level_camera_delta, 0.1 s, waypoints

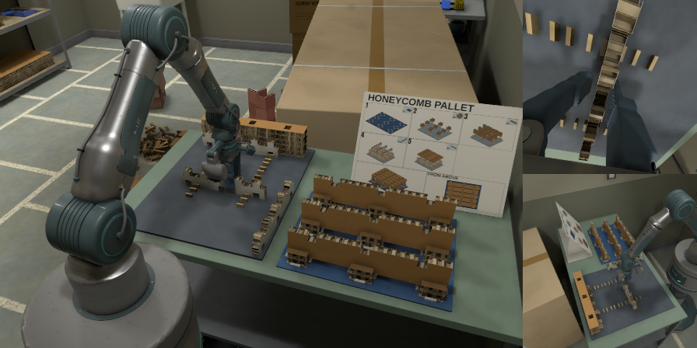R -138 829 1098, 0 100 0, -35 0 -94, 28. Base. Camera 872, -3 58 81, 100 5 0

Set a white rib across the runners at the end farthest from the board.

R500505501500500500500 B500500501
